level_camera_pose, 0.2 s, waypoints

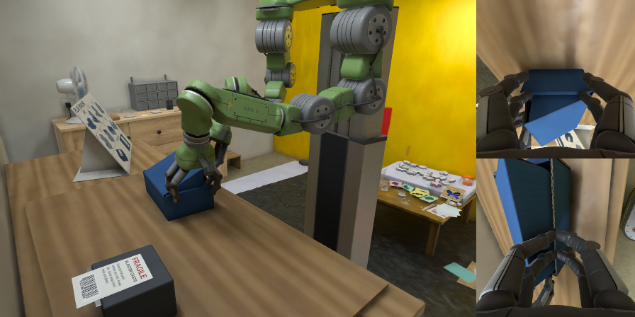R -115 339 862, -43 87 -25, 75 49 44, 0, tips 19 -5 146, 18 5 146, -18 6 147, -18 -3 145. L -124 348 724, -15 96 25, -88 -1 -48, 83, tips 18 50 147, 18 -49 146, -18 -50 146, -18 51 147. Base. Camera 442, -1 34 94, 100 2 0
R471585465457587475575549544000t500500500i500500500m500500500r500500500 L469587431485596525412499452083t500500500i500500500m500500500r500500500 B500500500

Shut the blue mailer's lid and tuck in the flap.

R469576464469593482581536547000t500510494i500482490m500481489r500516491 L469590431487596524412500452084m500505502r500493501
